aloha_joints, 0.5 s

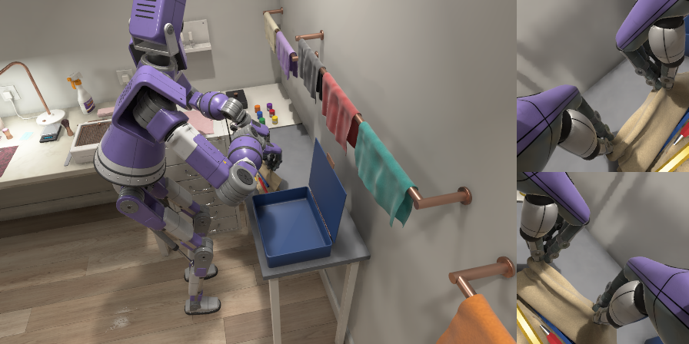R joints 67 36 -85 117 15 -69 64, 404 -15 809, 0 0 -100, 92 40 0, 0, tips 15 42 125, 22 52 126, 5 45 125, -13 47 121. L joints 29 35 -43 126 3 -78 48, 387 106 807, 0 0 -100, -99 10 0, 0, tips 15 -39 125, 22 -50 126, 4 -49 126, -12 -47 122. Torso joints 459. Base. Camera 232 -1137 1757, 8 75 -65, 99 -16 -6
[0.501, 0.608, -0.749, 2.196, 0.050, -1.359, 0.837, 0.00, 0.015, -0.039, 0.125, 0.022, -0.050, 0.126, 0.004, -0.049, 0.126, -0.012, -0.047, 0.122, 1.178, 0.622, -1.476, 2.050, 0.263, -1.205, 1.123, 0.00, 0.015, 0.042, 0.125, 0.022, 0.052, 0.126, 0.005, 0.045, 0.125, -0.013, 0.047, 0.121, 0.459, 0.000, 0.000, 0.000]

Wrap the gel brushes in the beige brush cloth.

[0.501, 0.608, -0.749, 2.196, 0.050, -1.359, 0.837, 0.00, 0.016, -0.051, 0.122, 0.021, -0.042, 0.123, 0.004, -0.047, 0.124, -0.012, -0.047, 0.122, 1.177, 0.622, -1.476, 2.050, 0.263, -1.205, 1.123, 0.00, 0.016, 0.055, 0.121, 0.020, 0.042, 0.122, 0.005, 0.044, 0.124, -0.013, 0.046, 0.121, 0.459, 0.000, 0.000, 0.000]
